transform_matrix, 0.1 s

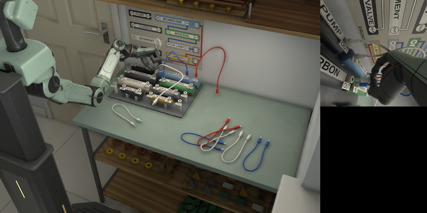R 783 -146 133, -15 -74 -65, 93 -33 17, 0, tips 22 46 131, 29 62 131, 9 55 75, -14 52 67. Base. Camera -678 -902 1249, 67 35 -65, 43 -90 -4
matrix: 0.341 0.928 -0.148 0.783 0.580 -0.332 -0.744 -0.146 -0.740 0.167 -0.651 0.133; gripper: 0.000; thumb: 0.022 0.046 0.131; index: 0.029 0.062 0.131; middle: 0.009 0.055 0.075; ring: -0.014 0.052 0.067
base: 0.000 0.000 0.000

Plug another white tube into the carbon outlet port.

matrix: 0.344 0.927 -0.146 0.783 0.580 -0.333 -0.744 -0.146 -0.739 0.171 -0.652 0.127; gripper: 0.001; thumb: 0.024 0.062 0.122; index: 0.027 0.051 0.124; middle: 0.009 0.054 0.074
